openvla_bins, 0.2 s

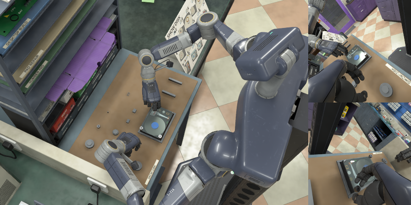R 1 5 1628, -2 49 87, 24 85 -47, 22, tips 13 28 124, 24 65 125, 6 65 125, -9 41 62, -21 39 57. L -93 202 1457, -2 49 87, -58 70 -41, 24, tips 15 -27 124, 24 -66 125, 7 -66 125, -10 -40 66, -21 -39 60. Base. Camera 2359, 3 -48 -88

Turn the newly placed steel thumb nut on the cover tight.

128 128 128 129 124 123 60 129 128 128 127 128 129 128 128 128 128 128 129 128 128 128 128 128 128 128 128 128 64 128 128 128 128 128 128 128 128 128 128 128 128 128 128 128 128 128 128
